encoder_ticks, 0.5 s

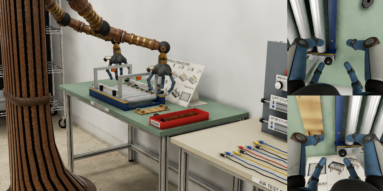R joints -41 58 98 77 -54 -81 -87, 716 -220 915, 0 12 -99, 71 70 9, 99, tips 0 -59 179, 60 0 179, -3 59 178, -59 0 179. L joints 50 63 -106 78 71 -66 -10, 704 294 908, 1 -12 -99, -72 69 -9, 107, tips 0 60 179, 59 0 179, 2 -67 180, -60 0 179. Torso joints 581. Base. Camera -929 -2468 1568, 54 80 -24, 83 -56 0
1577,2707,3164,2921,1432,1130,1055,99,0,-59,179,60,0,179,-3,59,178,-59,0,179,2617,2768,843,2933,2859,1296,1933,107,0,60,179,59,0,179,2,-67,180,-60,0,179,581,0,0,2048

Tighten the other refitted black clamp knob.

1577,2708,3163,2919,1430,1129,1058,99,0,-60,179,60,0,179,-1,59,178,-60,0,179,2599,2771,859,2899,2878,1290,1894,100,0,60,179,60,0,179,1,-60,179,-60,0,179,581,0,0,2049
